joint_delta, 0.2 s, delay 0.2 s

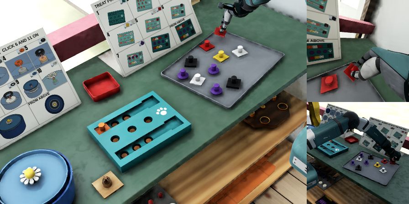R joints 16 61 71 6 35, 787 -182 889, 26 28 -92, 73 -69 0, 7, tips 16 32 125, 16 63 125, 7 44 68. Torso joints 663. Camera -222 764 1785, 63 -36 -68, -57 -82 -9

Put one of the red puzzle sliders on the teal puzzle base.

R447400650474416493t501505499i500495499m500500500
